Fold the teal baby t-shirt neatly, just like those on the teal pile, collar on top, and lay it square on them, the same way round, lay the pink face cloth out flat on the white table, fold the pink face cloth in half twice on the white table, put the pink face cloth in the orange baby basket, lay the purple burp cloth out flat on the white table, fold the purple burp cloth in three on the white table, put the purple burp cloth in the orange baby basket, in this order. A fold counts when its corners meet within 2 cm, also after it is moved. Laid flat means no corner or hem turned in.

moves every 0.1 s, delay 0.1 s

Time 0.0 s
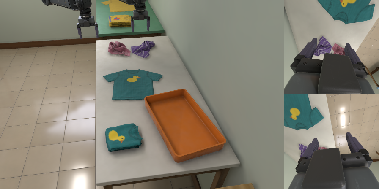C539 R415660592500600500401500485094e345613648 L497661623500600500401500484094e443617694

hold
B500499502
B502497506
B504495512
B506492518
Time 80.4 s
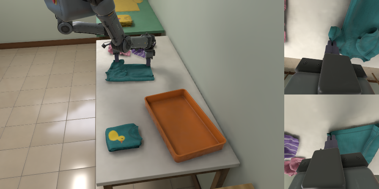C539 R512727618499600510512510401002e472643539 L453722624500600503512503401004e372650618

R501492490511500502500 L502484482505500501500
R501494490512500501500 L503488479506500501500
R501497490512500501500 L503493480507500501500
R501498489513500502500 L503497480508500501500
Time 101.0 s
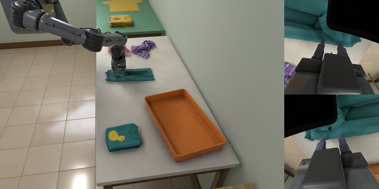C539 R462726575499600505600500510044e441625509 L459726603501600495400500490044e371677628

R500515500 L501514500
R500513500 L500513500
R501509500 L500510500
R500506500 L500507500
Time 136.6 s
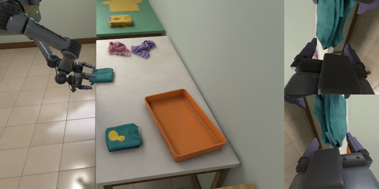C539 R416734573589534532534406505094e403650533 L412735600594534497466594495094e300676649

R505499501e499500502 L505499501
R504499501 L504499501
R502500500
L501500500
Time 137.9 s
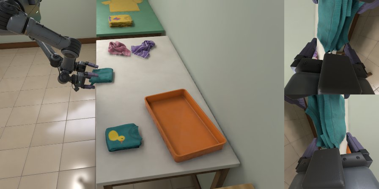C539 R421734574589534532534406505094e403649535 L417734601594534497466594495094e303677649

R503493500e507493496 L502491500
R501489500e510492490 L500488500
R501486500e511491486 L500486500
R500487500e509492488 L500487500
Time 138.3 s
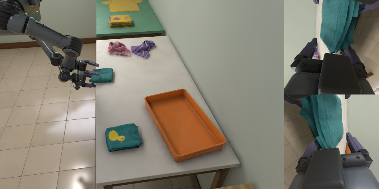C539 R422730574589534532534406505094e406646533 L418730601594534497466594495094e302677650

R500488500e507493490 L500489500
R499491500e505494492 L499491500
R500493500e504495494 L499492500
R500494500e504495497 L500495500
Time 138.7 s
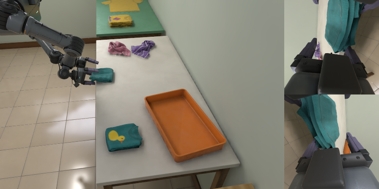C539 R422725574589534532534406505094e409643528 L418725601594534497466594495094e301676651

R500496500e503495498 L500496500
Re502498499
hold
hold
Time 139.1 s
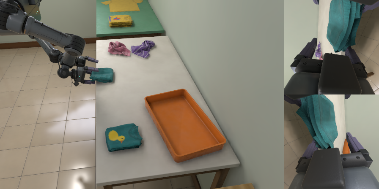C539 R422723574589534532534406505094e411641527 L418723601594534497466594495094e301676651

R500499500
R500499500500500500493 L501500500500500500493
R499502500 L500502500
R498506500 L498506500
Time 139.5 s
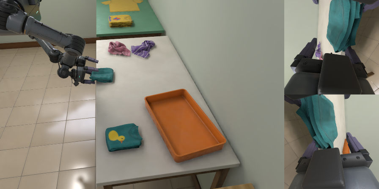C539 R422723574589534532534406505094e411641527 L418723601594534497466594495094e301676651

R497508500e497500508 L497508500
R497509500e498499509 L496508499500500500493
R498508499500500500493e497501508 L497508499
R497508499e496503506 L497508499500500500493
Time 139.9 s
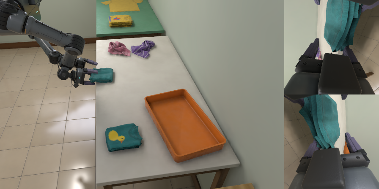C539 R421727574589534532534406505081e410642530 L417727600594534497466594495080e301676651

R496509500500500500493e495505505 L498508499
R497509500e494507504 L497509500500500500493
R497508499500500500493e493508502 L497508500
R497508499e492509502 L497508500500500500493
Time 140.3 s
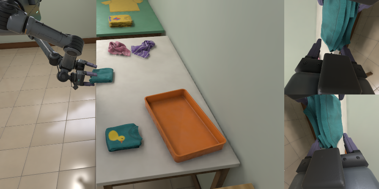C539 R420730574589533532534406505067e407644532 L415730600594534497466594495066e301676650

R497506500500500500493e494507502 L498506500
R499502500e498503501 L499503500500500500493
R500500500500500500493
L501500500500500500493
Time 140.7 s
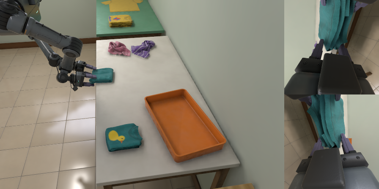C539 R419732574589533532534406505053e405647533 L415732600594534497466594495052e301676649

R500500500500500500493 L500500500
L500500500500500500493
R500500500500500500493
L500500500500500500493
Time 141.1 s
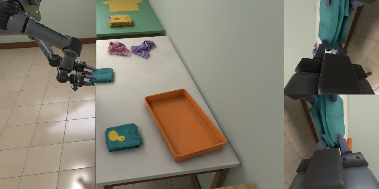C539 R419732574589533532534406505039e405647533 L415732600594534497466594495038e301676649

R500500500500500500493
L500500500500500500493
R500500500500500500493
L500500500500500500493
